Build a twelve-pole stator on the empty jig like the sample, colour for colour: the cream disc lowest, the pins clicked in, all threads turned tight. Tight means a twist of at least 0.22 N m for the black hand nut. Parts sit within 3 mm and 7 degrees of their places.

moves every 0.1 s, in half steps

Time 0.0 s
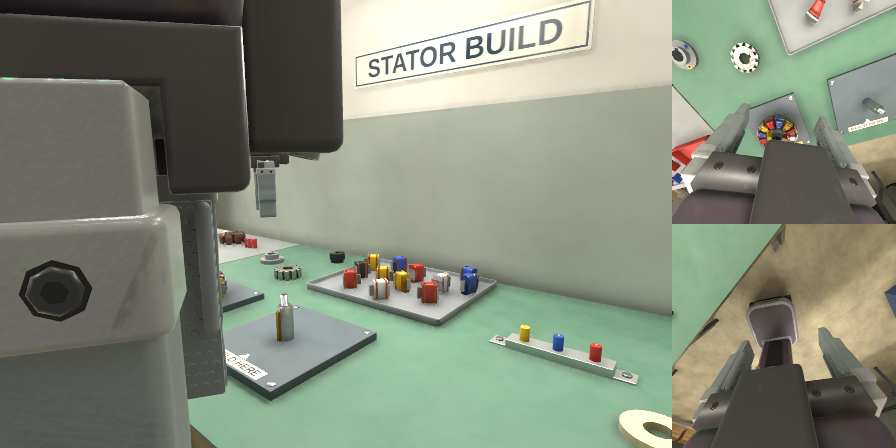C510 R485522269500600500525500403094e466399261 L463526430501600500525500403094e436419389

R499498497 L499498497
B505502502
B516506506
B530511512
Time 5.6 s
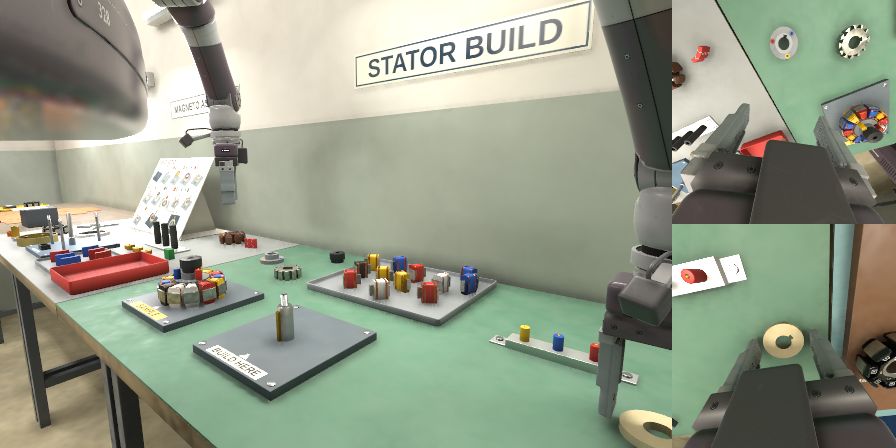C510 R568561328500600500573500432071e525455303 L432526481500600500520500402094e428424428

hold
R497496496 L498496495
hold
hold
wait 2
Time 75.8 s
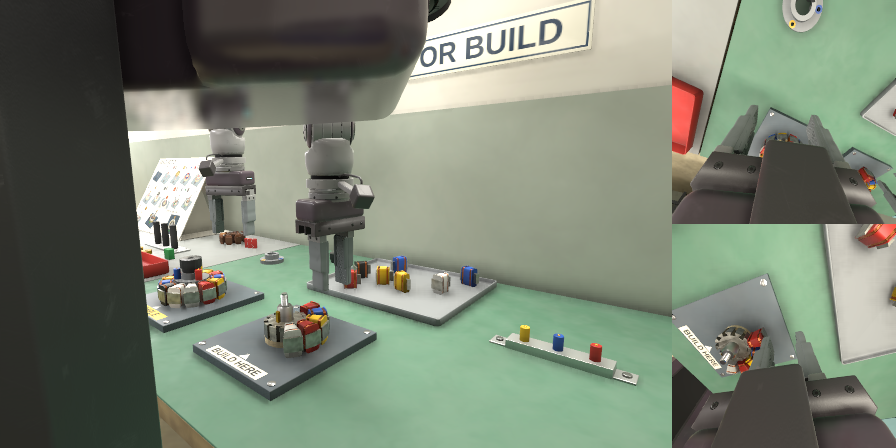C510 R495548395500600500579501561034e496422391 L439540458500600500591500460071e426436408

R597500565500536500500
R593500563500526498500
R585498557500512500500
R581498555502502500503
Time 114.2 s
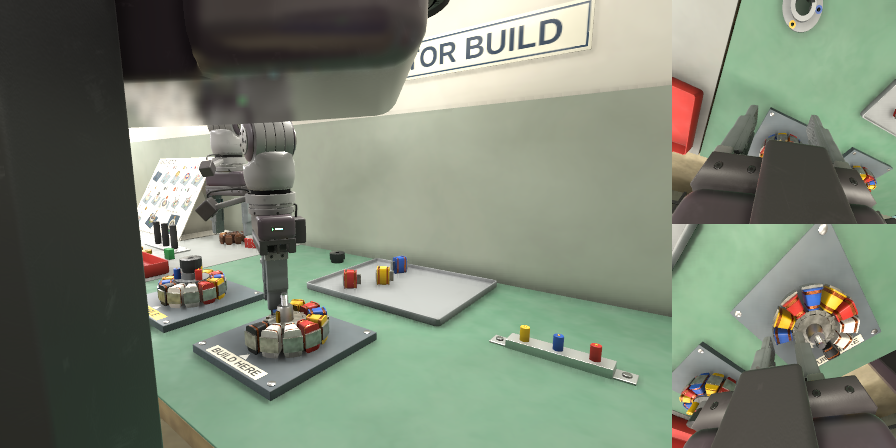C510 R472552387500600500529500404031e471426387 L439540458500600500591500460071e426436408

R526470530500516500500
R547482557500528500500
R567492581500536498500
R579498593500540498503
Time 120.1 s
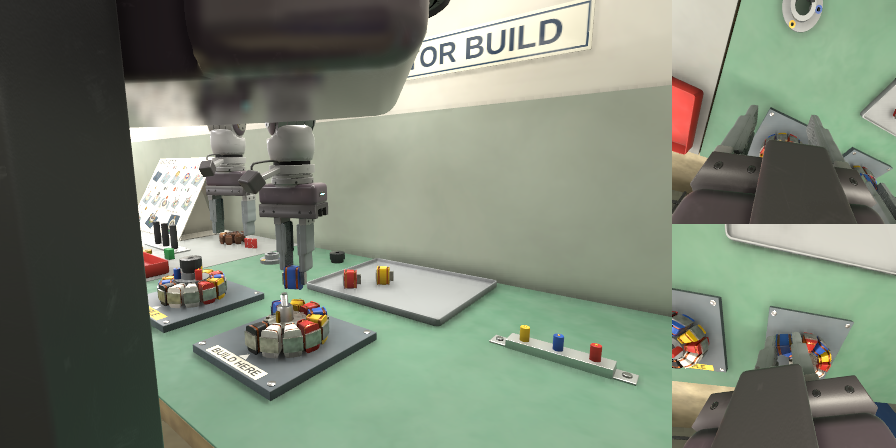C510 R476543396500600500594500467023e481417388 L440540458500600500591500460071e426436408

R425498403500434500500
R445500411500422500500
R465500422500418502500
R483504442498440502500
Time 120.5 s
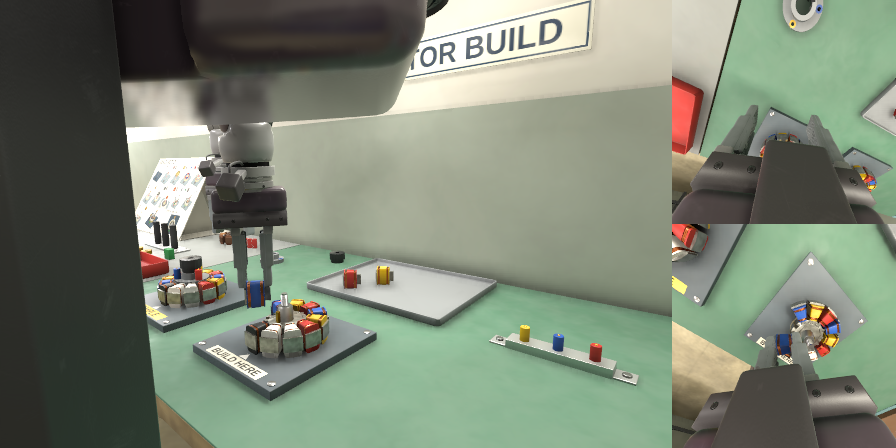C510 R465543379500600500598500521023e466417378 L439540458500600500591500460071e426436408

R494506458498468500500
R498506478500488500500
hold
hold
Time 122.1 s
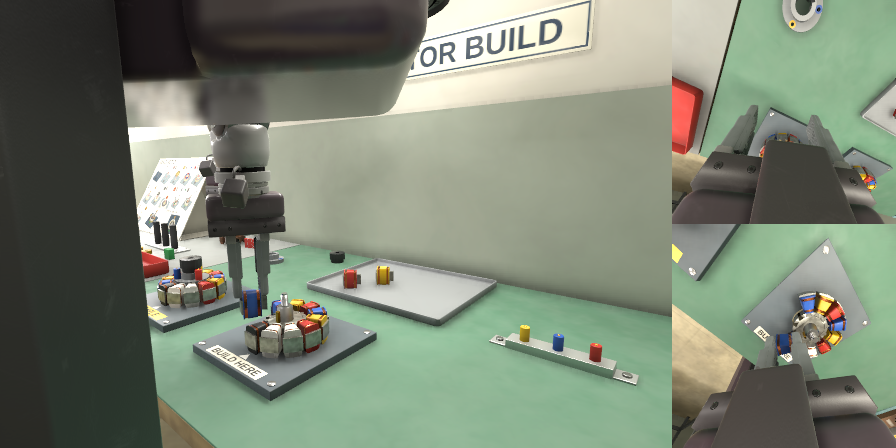C510 R465545375500600500596500529023e463418376 L439540458500600500591500460071e426436408

R500504498
R500508498500498500500
R500510500
R500510498
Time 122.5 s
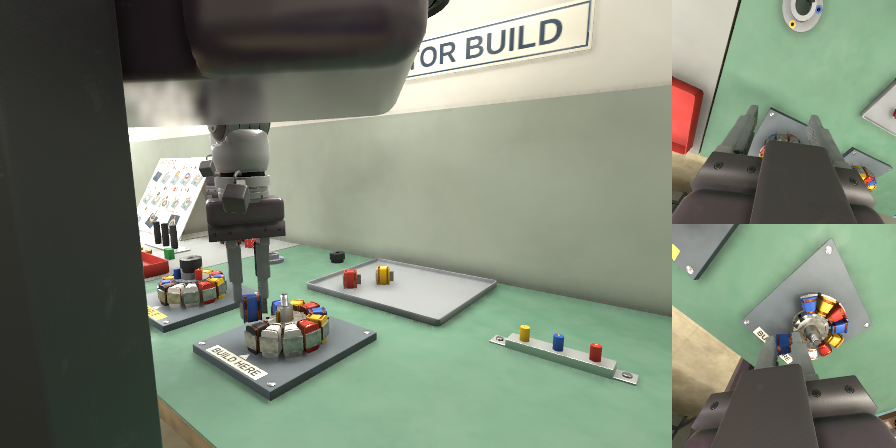C510 R465546375500600500595500531023e463420377 L439540458500600500591500460071e426436408

R500508498
R500508498
R500510498
R502510498
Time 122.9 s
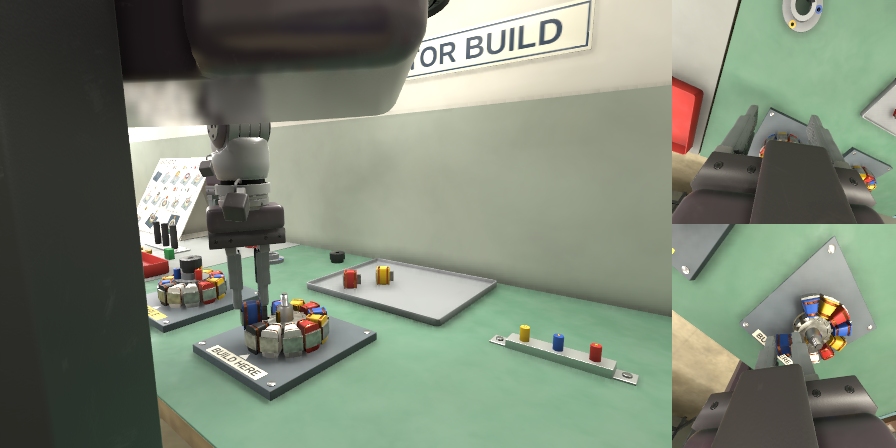C510 R465549375500600500595500531023e463422377 L439540458500600500591500460071e426436408

R502510498
R500510498
R500510498
R500510498
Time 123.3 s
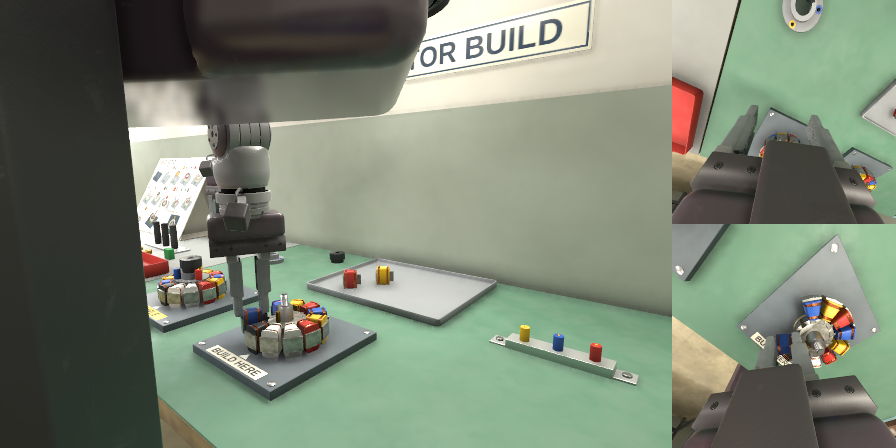C510 R465551375500600500595500531023e462425378 L439540458500600500591500460071e426436408

R500510498
R500510498
R500508498
R500504498
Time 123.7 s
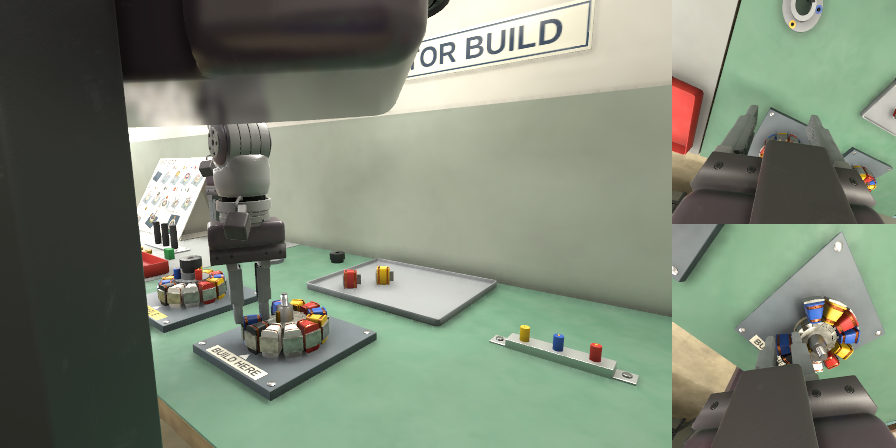C510 R465554375500600500595500531023e462428378 L439540458500600500591500460071e426436408

hold
R502500498
hold
R500498498500500500510
R500498498500500500508
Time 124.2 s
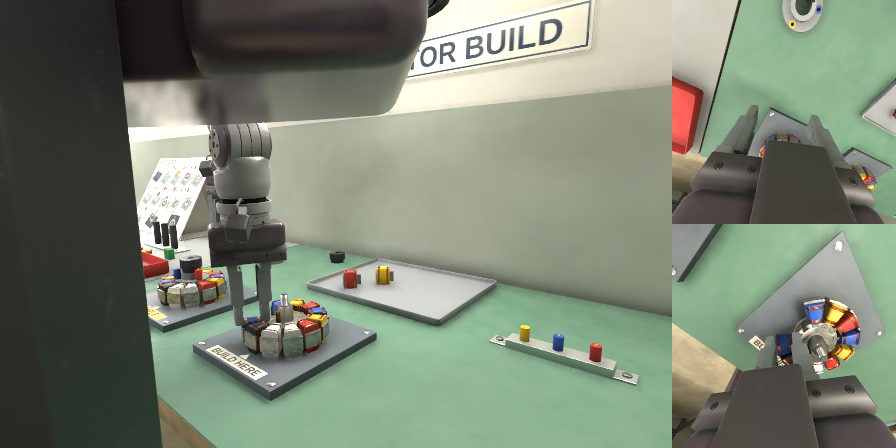C510 R465554375500600500595500531033e462428379 L439540458500600500591500460071e426436408

hold
R502478498
R500452500
R504444506500504500500
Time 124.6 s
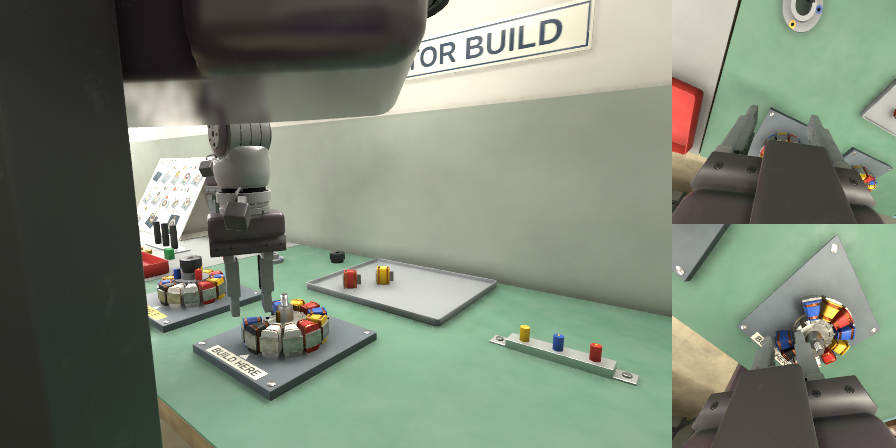C510 R465549375500600500595500531031e463423378 L439540458500600500591500460071e426436408

R512452516500508500500
R526464542500518500500
R541478568500528500503
R555490589500536500500
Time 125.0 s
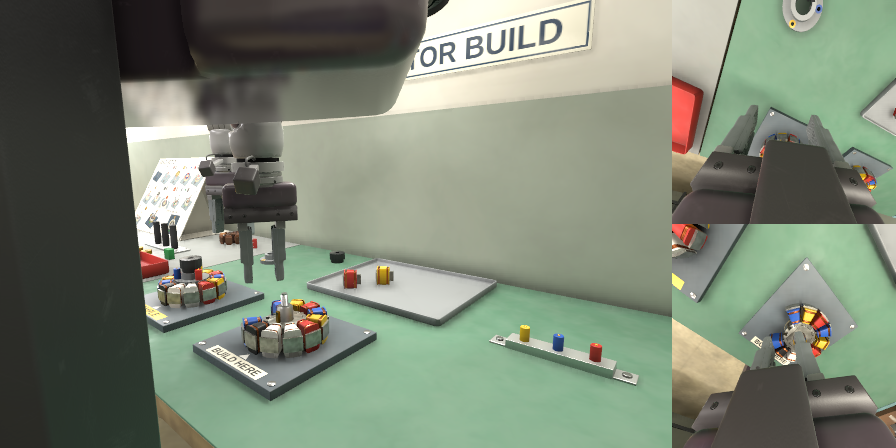C510 R470541384500600500598500518032e472415381 L439540458500600500591500460071e426436408

R563496601500538500503
R561498595500532498500
R555500585500524500500
R551500583502516500500
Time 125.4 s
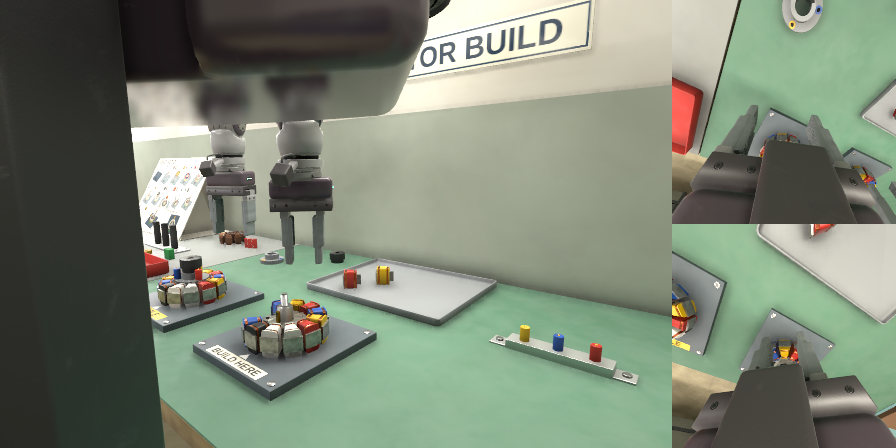C510 R483541404500600499600500495035e486416390 L440540458500600500591500460071e426436408

R557500591502510500500
R561502597500506498500
R559508591
R549516575
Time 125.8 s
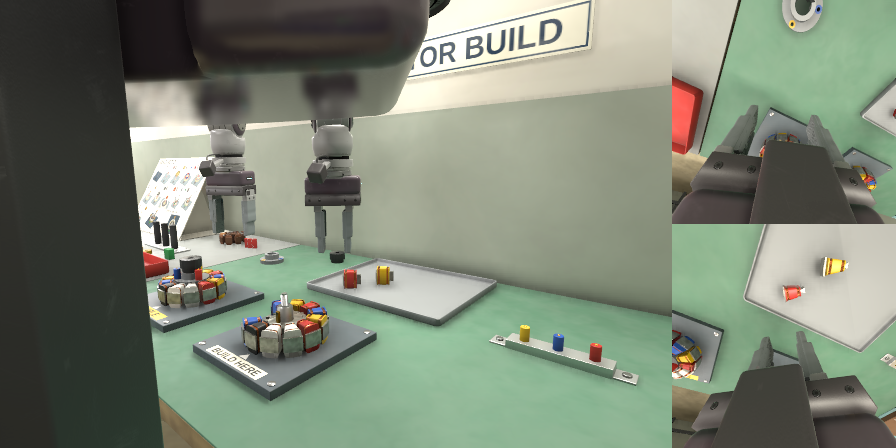C510 R495542423500600499599500490035e497421396 L440540458500600500591500460071e426436408

R533534552502498500500
R522548534502496500500
R512548516
R504536506
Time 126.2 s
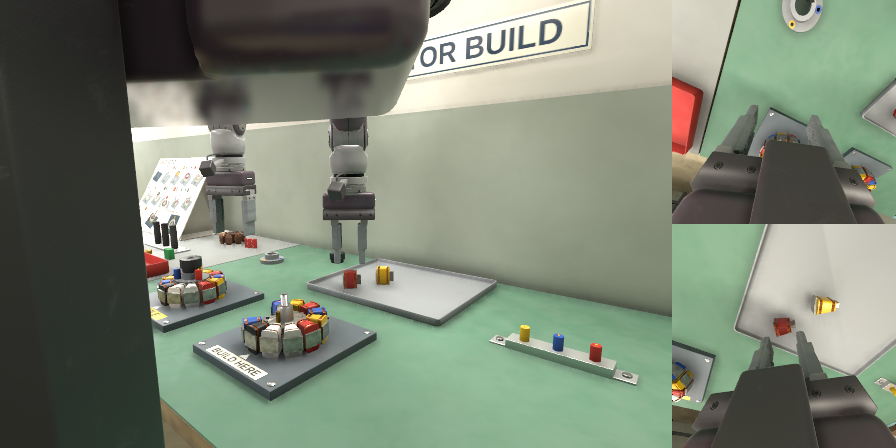C510 R501550432499600499600501492035e501432400 L440540458500600500591500460071e426436408

R498520500
R498506500
hold
hold
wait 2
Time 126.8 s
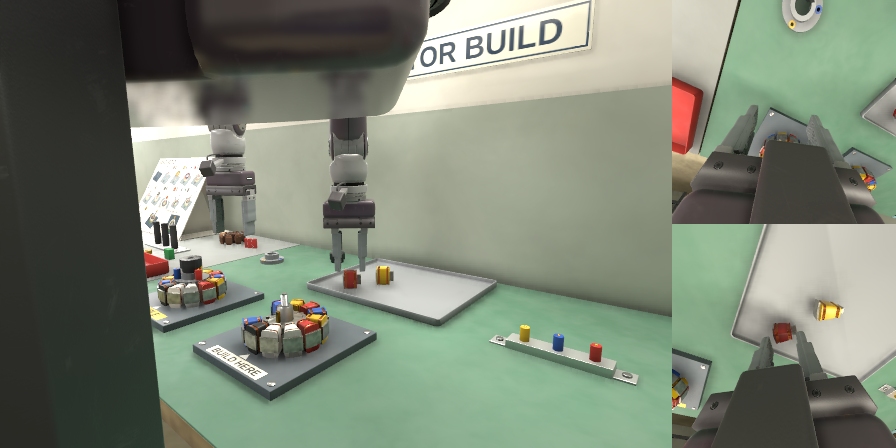C510 R501553432500600499600500492035e501435400 L440540458500600500591500460071e426436408

R500504498
R500508498
R500510498502502500500
R500508500
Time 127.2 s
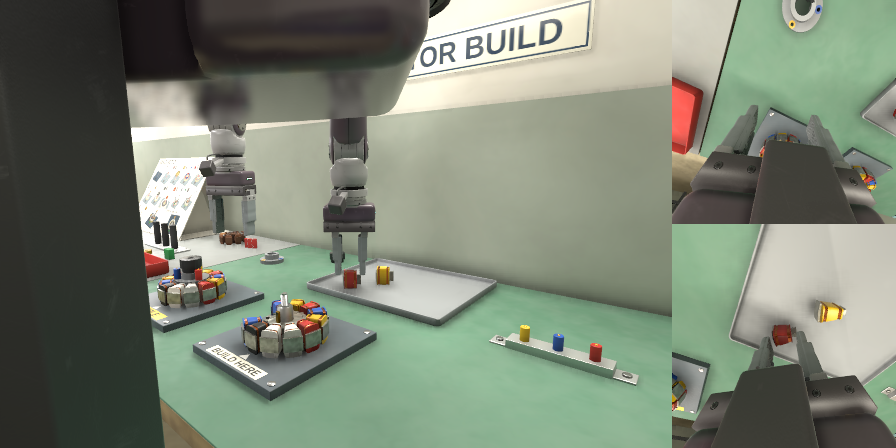C510 R501555432500600500600500491035e501436400 L440540458500600500591500460071e426436408

hold
hold
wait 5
R498498498500500500479
hold
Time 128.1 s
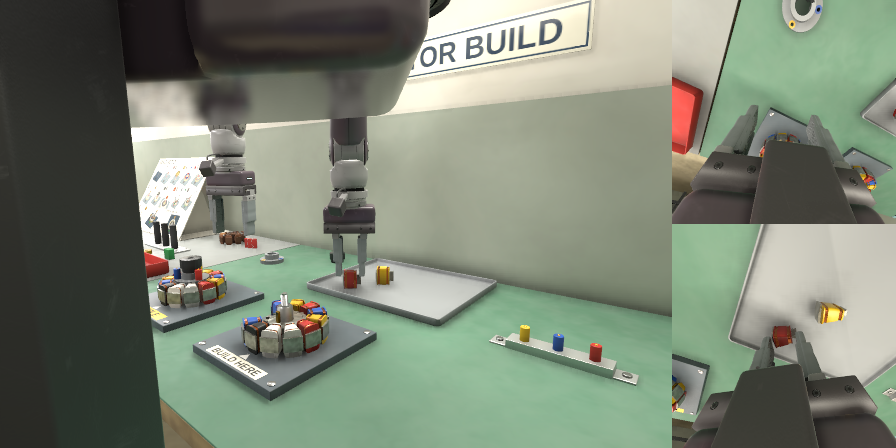C510 R501555432499600500600501491023e501437401 L440540458500600500591500460071e426436408

hold
hold
R500492498500502500500
R496470492500508500500
R486448480500520500500
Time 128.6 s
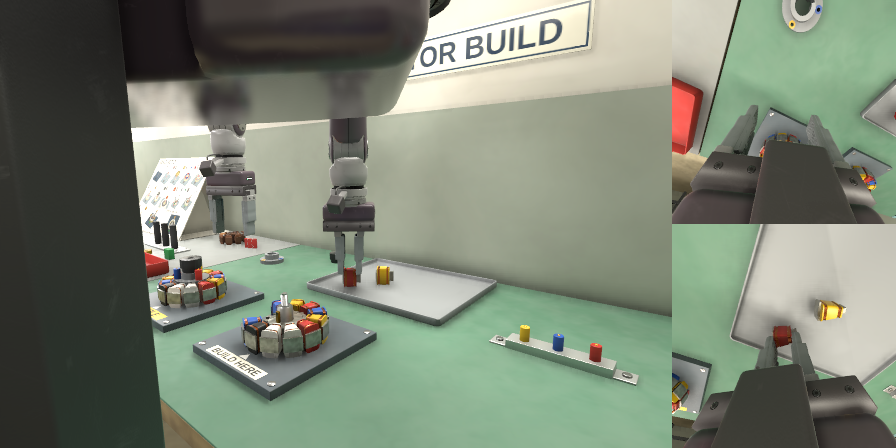C510 R501555432499600500599501490023e500434400 L440540458500600500591500460071e426436408

R468442456500548500500
R455448431498574500500
R445462417498588500500
R439476407498588500500
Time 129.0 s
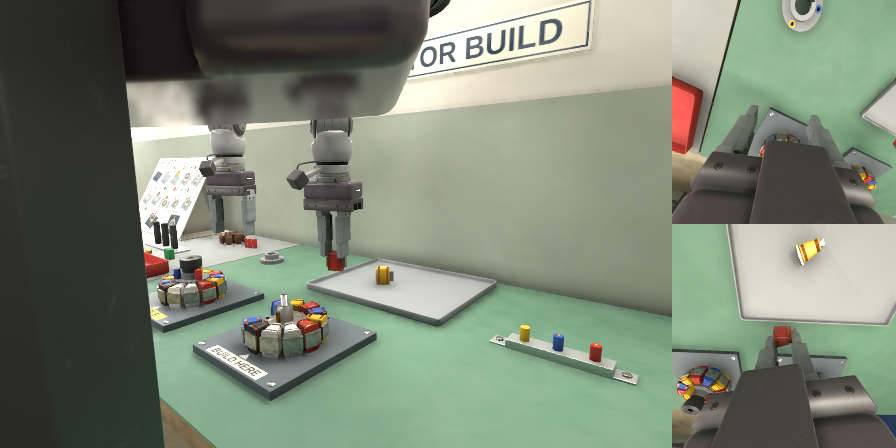C510 R492543420500600500583500444023e494421395 L440540458500600500591500460071e426436408

R433488399498574500500
R431494395500550500500
R431498395500512502500e432488457
R435500401500480500500e432496461
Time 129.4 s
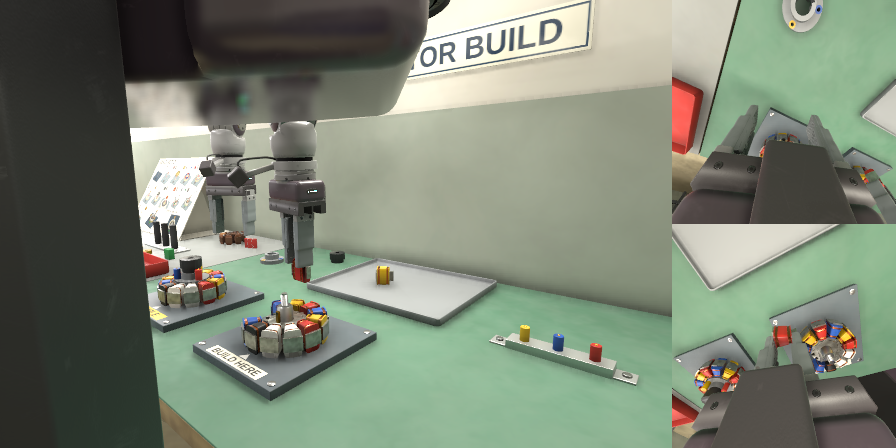C510 R478542399500600501559500419023e481416387 L440540458500600500591500460071e426436408

R445504411498470500500e434502467
R457508432498474500500e444508477
R471510454500482500500
R484510472500488502500
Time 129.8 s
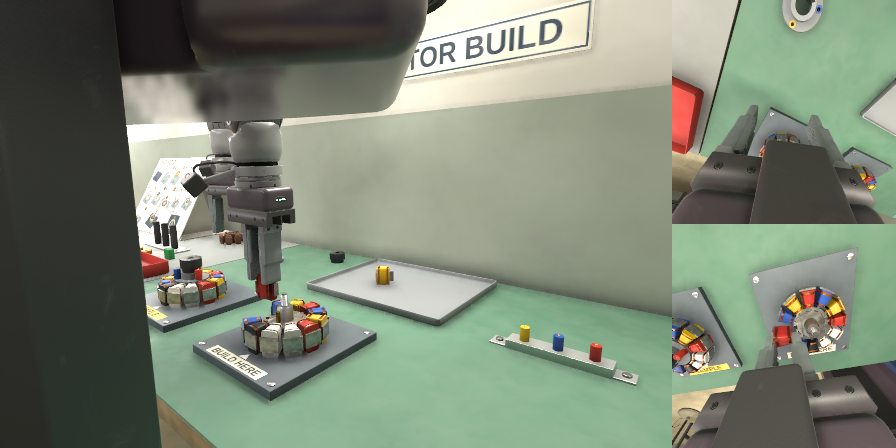C510 R467543384500600500572500431023e469417381 L439540458500600500591500460071e426436408

hold
hold
R500498498
hold
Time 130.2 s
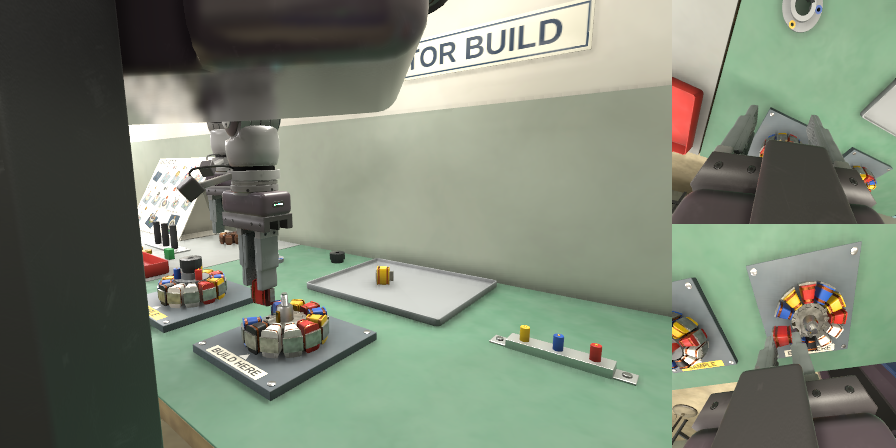C510 R467544383499600500574500432023e468418380 L440540458500600500591500460071e426436408

hold
hold
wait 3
R500500500
R502504500
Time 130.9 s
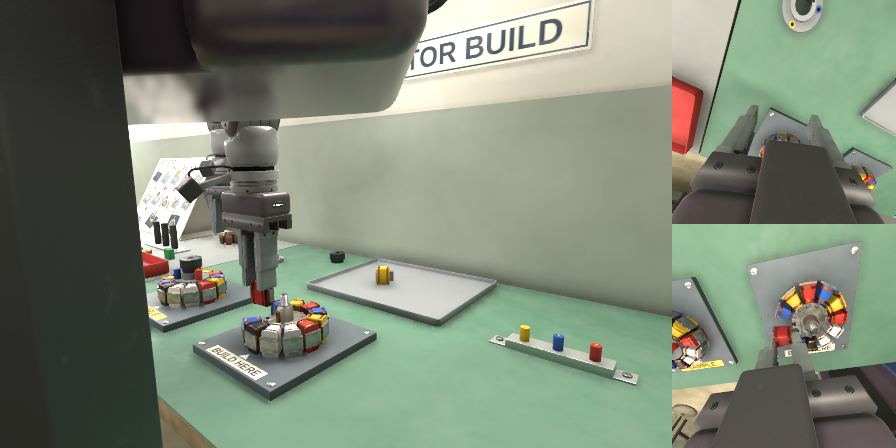C510 R467544383500600500574500432023e468418380 L439540458500600500591500460071e426436408

R502508500
R502510498
R500510498
R500510498
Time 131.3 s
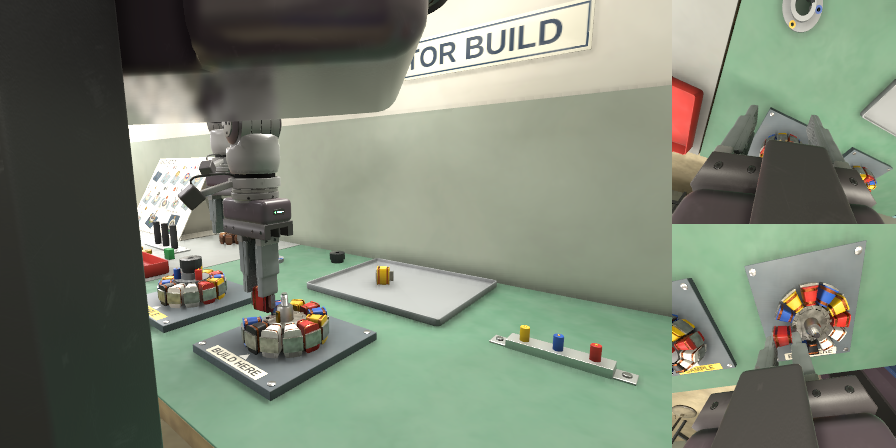C510 R467547383500600500574500433023e468420381 L439540458500600500591500460071e426436408

R500510498
R500508498
R502508498
R502510498
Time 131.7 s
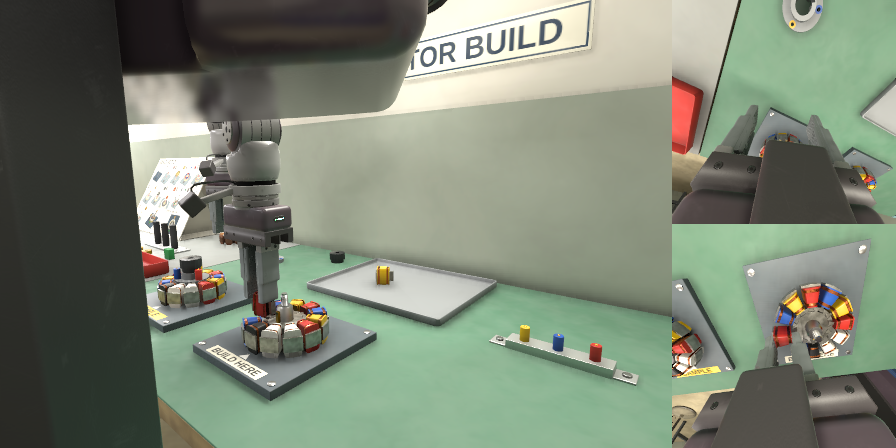C510 R467549383500600500574500432023e467423382 L439540458500600500591500460071e426436408

R500510498
R500510498
R500510498
R502510498
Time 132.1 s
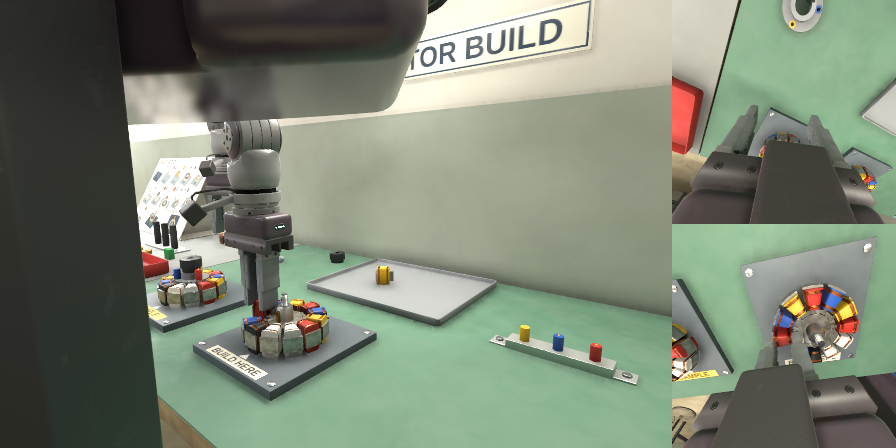C510 R467552383500600500574500433023e467425382 L439540458500600500591500460071e426436408

R502510498
R502510498
hold
hold
